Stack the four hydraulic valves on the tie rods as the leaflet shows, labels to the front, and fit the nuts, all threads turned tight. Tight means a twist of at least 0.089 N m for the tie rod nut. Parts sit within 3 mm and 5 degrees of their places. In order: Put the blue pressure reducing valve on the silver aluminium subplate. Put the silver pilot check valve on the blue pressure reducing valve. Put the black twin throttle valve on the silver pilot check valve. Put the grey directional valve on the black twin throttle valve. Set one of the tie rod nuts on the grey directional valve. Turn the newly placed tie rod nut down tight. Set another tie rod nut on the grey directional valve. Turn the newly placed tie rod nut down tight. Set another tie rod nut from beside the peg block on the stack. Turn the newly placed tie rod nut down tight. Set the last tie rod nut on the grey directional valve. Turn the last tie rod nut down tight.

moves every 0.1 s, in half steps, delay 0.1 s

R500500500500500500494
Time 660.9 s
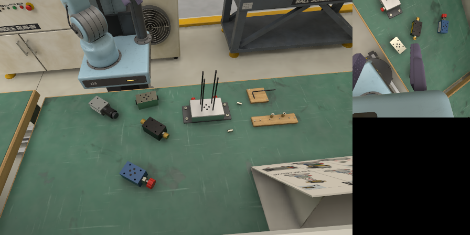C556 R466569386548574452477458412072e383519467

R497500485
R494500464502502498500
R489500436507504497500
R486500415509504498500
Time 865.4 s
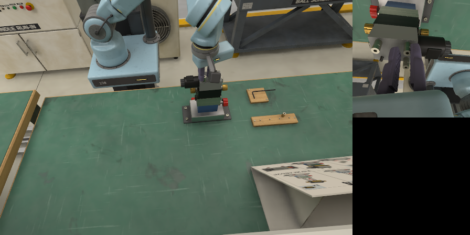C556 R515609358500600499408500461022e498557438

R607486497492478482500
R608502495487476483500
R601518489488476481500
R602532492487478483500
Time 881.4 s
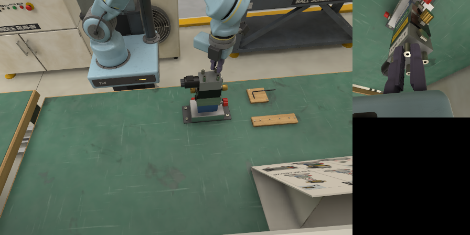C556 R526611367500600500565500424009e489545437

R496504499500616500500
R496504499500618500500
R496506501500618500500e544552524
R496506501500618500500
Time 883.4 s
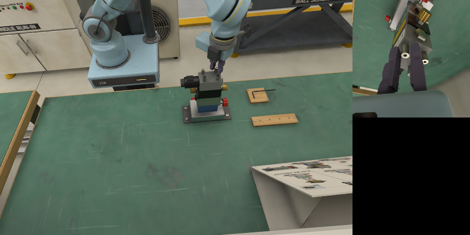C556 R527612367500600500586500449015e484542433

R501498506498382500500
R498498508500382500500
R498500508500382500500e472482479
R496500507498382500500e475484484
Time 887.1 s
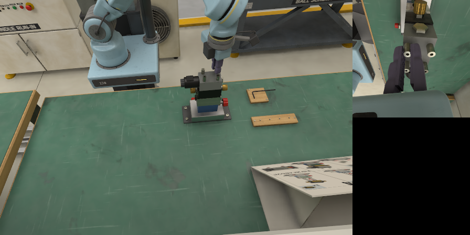C556 R525612366500600500514500401009e492549440

R496504501500618500500e544550524
R496504501500618500500
R498504502500618500500
R498506502502618500500
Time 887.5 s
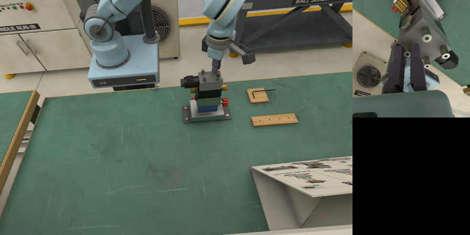C556 R525611367500600500432500427009e501560445

R496504501502586500500
R495504497500538500510
R495504495500478502506
R498504491498422502500e482468490
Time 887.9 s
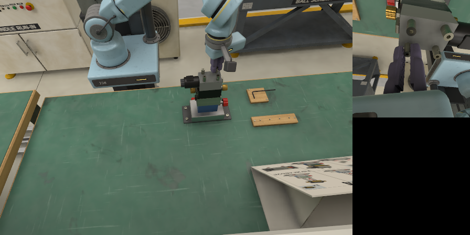C556 R524611367500600500413500450009e504564445

R500504492498390500500e470454485
R504504491500382500500
R506502493500380500500
R508498500498380500500
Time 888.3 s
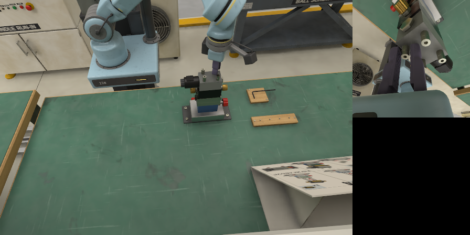C556 R525612366500600500492500400015e496553441

R508498502498382500500
R508498502500384500500
R507498504500382500500e467468474
R505498505498382500500e468472479
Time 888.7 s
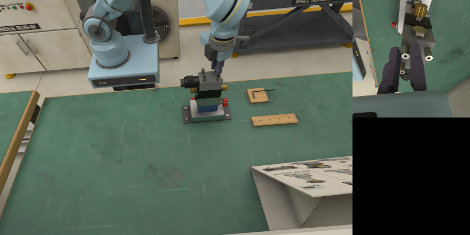C556 R527612366500600500565500424015e488544436

R505500507498384500500
R503500507500384500500
R500498508500384500500
R500498508498384500500e471480481
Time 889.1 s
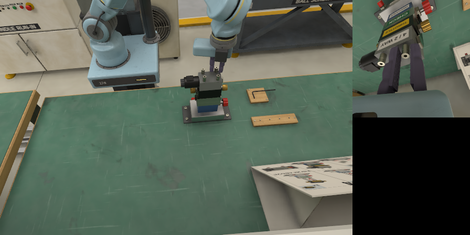C556 R527612368500600500599500514015e480539430

R498500508498382500500
R496500507498382500500
R495498505498386500500
R493500505498386500500
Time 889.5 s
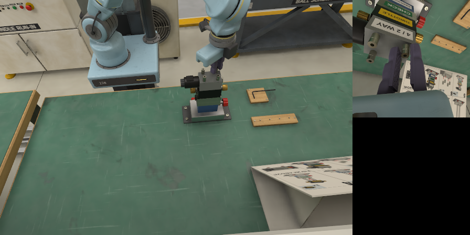C556 R527612369500600500561500579015e473535425

R493500503498388502500e478490481
R492500500498388502500
R494500501500388500500
R492500498500394500500
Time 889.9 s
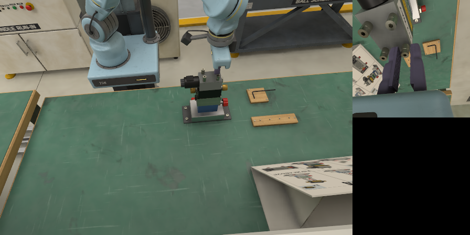C556 R525612369500600500480500598015e468533421

R495500497500408500485
R498498498500446500500
R501500494
R500500500500498500500e505500505
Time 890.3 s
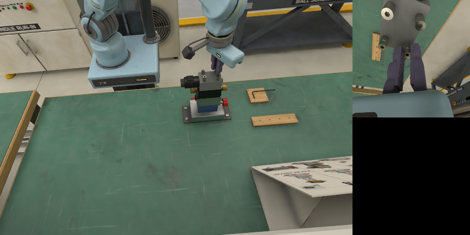C556 R525612369500600500440500580010e465532417

hold
hold
hold
hold
R502500502500546500500
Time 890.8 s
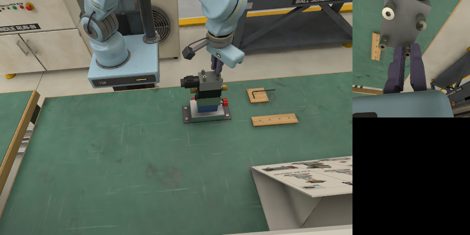C556 R525612369500600500440500580009e466532418

R503500503500592500500
R504500501502608500500
R504500501502610500500e524508524
R504500501500610500500
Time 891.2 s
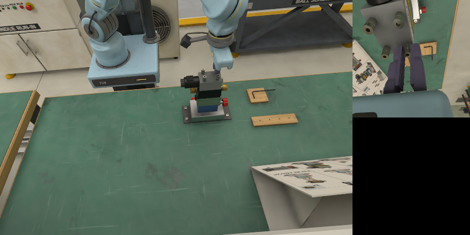C556 R526612369500600500511500599009e470533422

R504500499500612500500
R504500499502614500500
R502500498502616500500e531516525
R503502497502618500500
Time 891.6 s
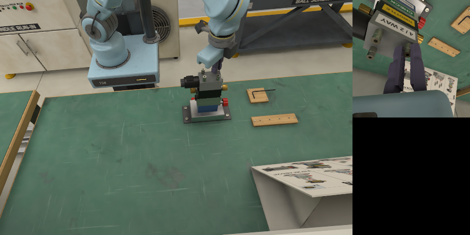C556 R526612368500600500583500556009e475536428

R501502496502618500500
R501502496502618500500
R501502496502616500500e535524526
R498502498502618500500
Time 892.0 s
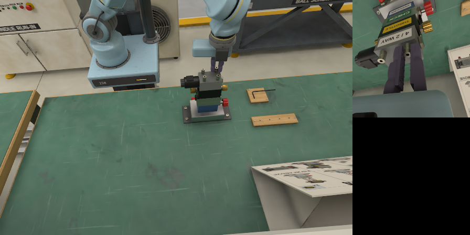C556 R526612367500600500595500469009e482540433

R498502498502616500500
R497502497502618500500e539534527
R497504497500618500500
R496504499500618500500
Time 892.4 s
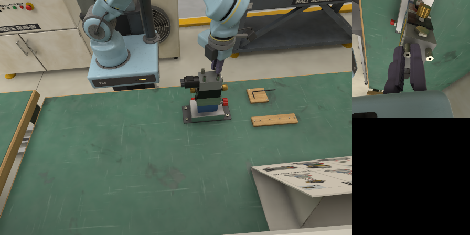C556 R526612366500600500536500407009e491547439

R496504499500618500500
R496504501500618500500e542550524
R496504501500618500500
R496504501500618500500
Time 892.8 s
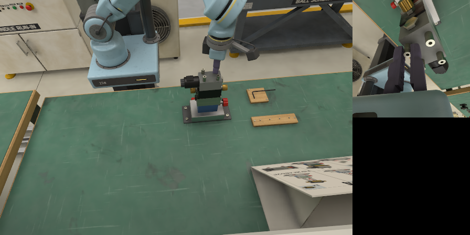C556 R525612367500600500440500420009e499557444

R497504503500616500500
R496504501500586500500
R494504499500538500510
R495504495500478500506
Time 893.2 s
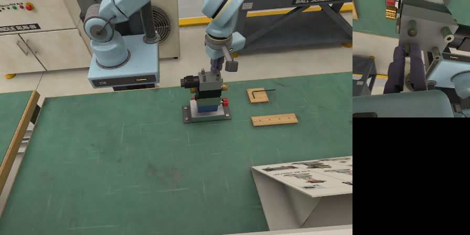C556 R524612367500600500410500456012e504565446

R497504493500422500500e480468487
R503500495500392500500
R507500495498382500500
R507498495498382500500
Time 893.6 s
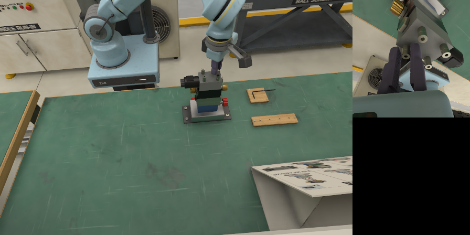C556 R525612366500600500459500409015e498556443

R508498500500382500500
R508498500500382500500
R508498502500382500500e464464476
R507498504498384500500e468470479
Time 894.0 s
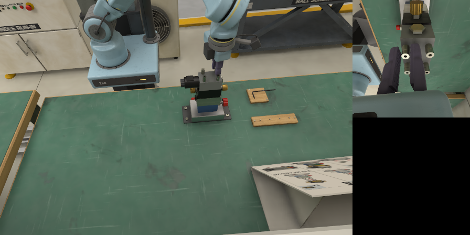C556 R527612366500600500556500417015e489546437

R505500505498382500500e466470476
R503500507500384500500
R503500507500382500500
R502498509498382500500
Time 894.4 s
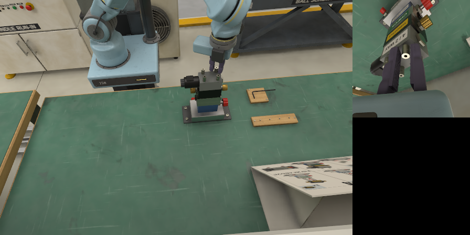C556 R527612367500600500598500481015e482540431

R500498508498384500500
R498498508500384500500e473484482
R497500505500384500500
R494500507498384500500
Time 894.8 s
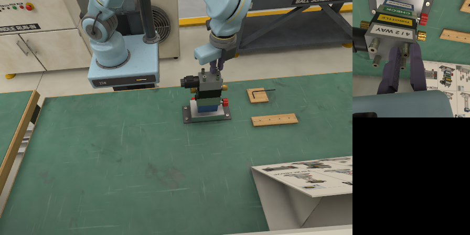C556 R527612369500600501576499565015e475536426

R493500505498388500500
R493500505498390500500
R494500501498390500500
R492498498498388500500e479492483
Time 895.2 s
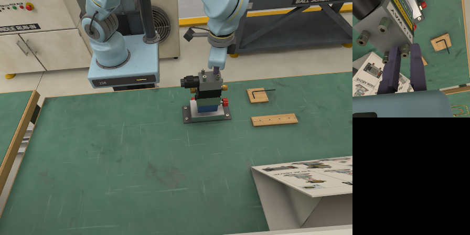C556 R526612370500600500502500600015e469533421

R492500498498390500500
R494500499500406500485
R497498495500450500500
R501500494500484500500
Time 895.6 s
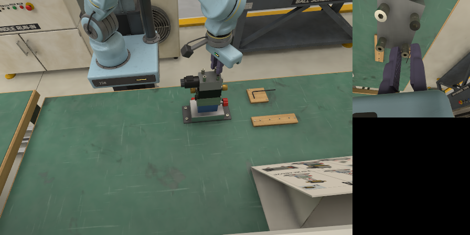C556 R525612369500600500441500581010e465532418

R502500500
hold
hold
hold
hold
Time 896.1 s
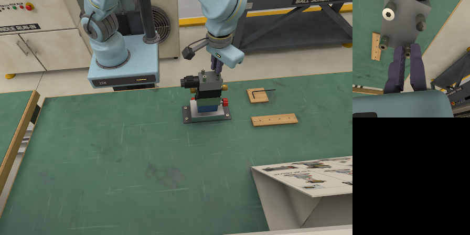C556 R525612368500600500440500580009e466532418

R502500502500546500500
R503500503500592500500
R505500503502608500500e523506526
R506502501502610500500
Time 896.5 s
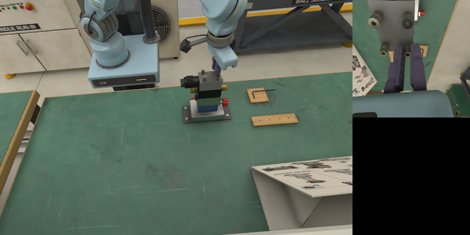C556 R525612369500600500491500600009e469533421

R506502501502610500500
R504502499502612500500
R504502499502614500500e529514525
R505502497502618500500
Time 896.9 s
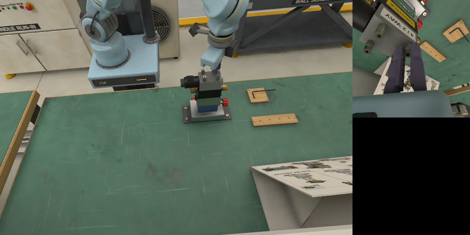C556 R526612368500600500569500573009e474535426

R503502497502618500500
R503502497502616500500
R501502496502618500500e535522526
R501502496502616500500
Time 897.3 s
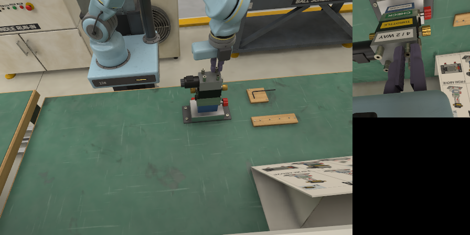C556 R527612367500600500600500492009e480539431

R499504496502618500500
R499504496502618500500
R497504497502616500500e539532527
R497504497500616500500
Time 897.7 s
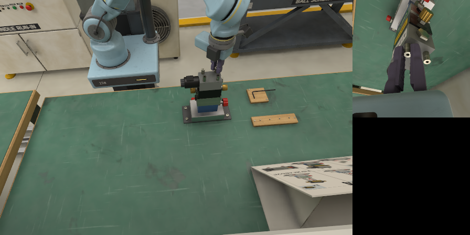C556 R526612367500600500556500417009e488545437

R496504499500618500500
R494504499502616500500
R494504501502618500500e544552524
R496504501500616500500
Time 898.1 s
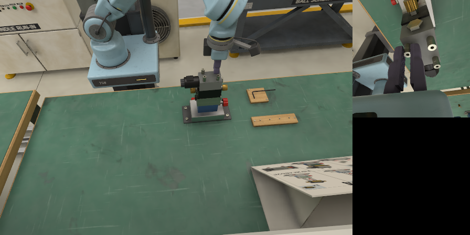C556 R525612367500600500471500404009e496554442

R495506503500620500500
R495506503500618500500
R496506501500586500500
R494506499500538500510
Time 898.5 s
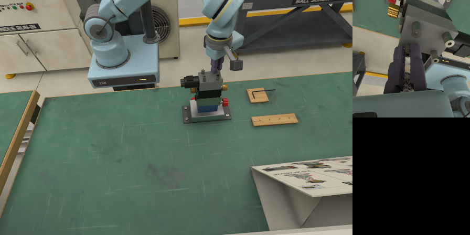C556 R524612367501600500410501457009e504564446

R495504497500478502506
R499502494500422502500
R503500495500392500500
R505500495500382500500
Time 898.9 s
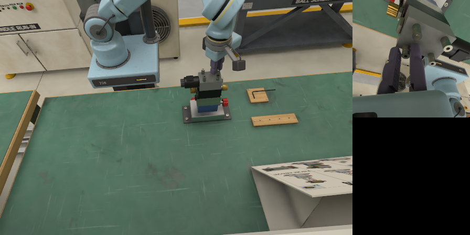C556 R524612366500600500440500420015e500558444

R507498497500382500500e464454478
R509498498500384498500
R508498500498382500500
R508498502498382500500
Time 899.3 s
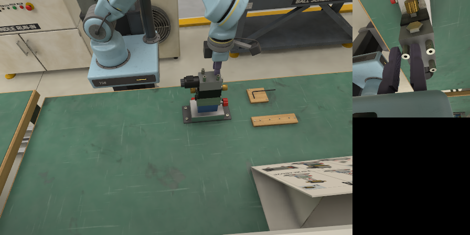C556 R526612366500600500526500403015e491548438

R507498506500384500500
R505500503500382500500e466472476
R505500507498382500500
R504500509498382500500
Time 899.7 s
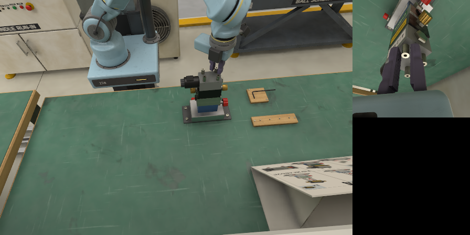C556 R527613367500600500591500459015e483541433

R501498506500384500500
R499498506500382500500e470482477
R498500508498382500500
R496500509498384500500
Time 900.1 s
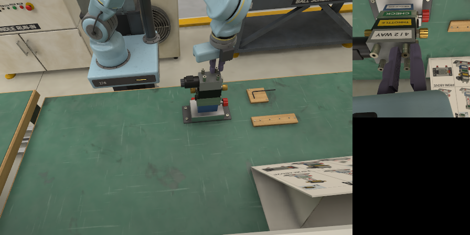C556 R527613368500600500589500546015e476537428

R495498505498384500500
R493500505498388500500
R493500503498388500500e477490483
R494500501500388502500
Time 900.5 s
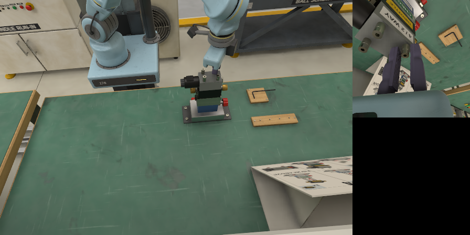C556 R526612369501600500523500597015e470534423

R494500501500388502500
R492498498498392500500
R493498496498408498485
R499500496500448500500
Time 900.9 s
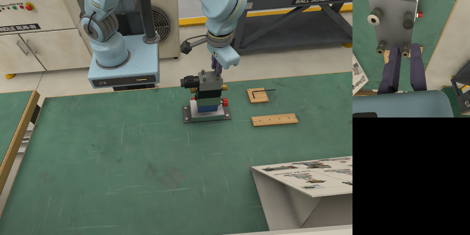C556 R524612369500600500446500584015e465532418

R503500497500484500500
hold
hold
hold
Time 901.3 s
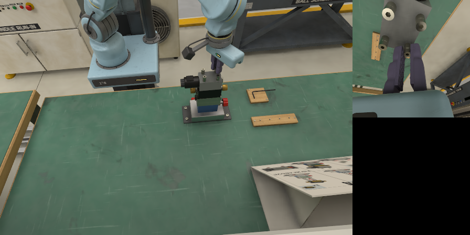C556 R525612368500600500440500580009e465532417

hold
R502500502502546500500
R503502503502592500500e522504521
R506502501502608500500
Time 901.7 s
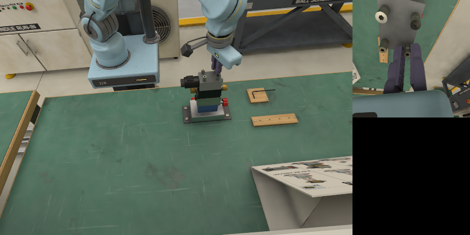C556 R525612369500600500470500595009e467533419

R506502501502610500500
R504502501502612500500
R504502499502610500500e527512524
R504502499502612500500
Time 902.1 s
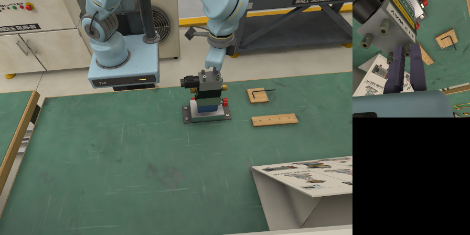C556 R526612369501600500552500585009e472534425

R505502497502614500500
R503502497502616500500
R501502496502618500500e533518526
R501502496502618500500
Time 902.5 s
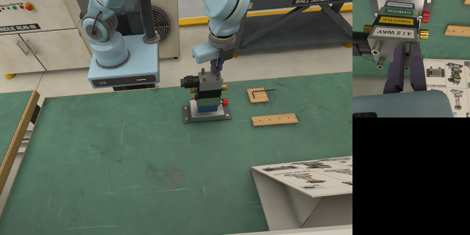C556 R527612368500600500599500514009e478538430

R499504496502618500500
R499504496502616500500
R497504497502616500500e539530527
R497504497502616500500
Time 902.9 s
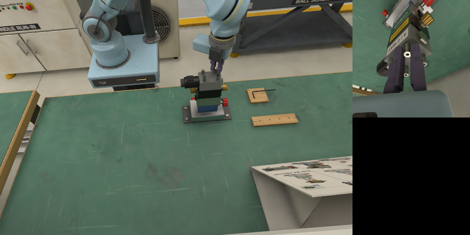C556 R526612367500600500565500424009e486543436

R497504497502618500500
R496504499502620500500
R496504499502616500500e541544527
R496504501500618500500
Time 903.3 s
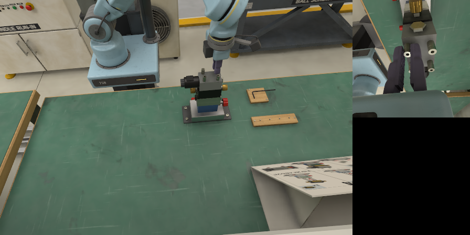C556 R525612366500600500492500400009e494551441

R496506501500616500500
R496506501500616500500
R495506503500616500500
R496506501500586500500e530550511
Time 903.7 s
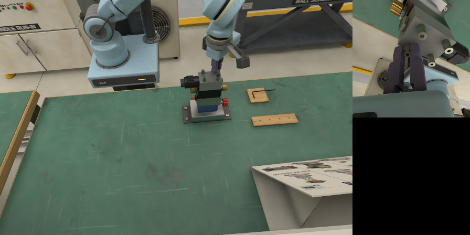C556 R524612367501600500413500450009e502561445

R494506499500540500510
R495506497500480502506
R499502494500426502500
R503498495500396500500
